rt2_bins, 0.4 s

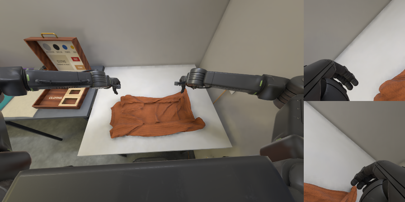R 531 -209 949, 0 0 -100, 99 -11 0, 48, tips 13 9 105, 18 69 105, 3 72 105, -10 71 102, -22 70 93. L 548 189 938, -1 0 -100, -99 10 1, 41, tips 13 -13 104, 17 -66 105, 4 -68 105, -11 -66 102, -23 -68 93. Base. Head -3 56. Camera 125 -4 1428, 55 -3 -83, -5 -100 0

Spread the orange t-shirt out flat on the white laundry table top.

0 151 109 120 127 129 79 98 128 129 128 128 128 128 128 128 128 128 128 128 128 128 128 137 131 115 128 129 142 127 128 129 128 128 128 129 128 130 128 128 128 128 128 127 128 128 128 128 128 128
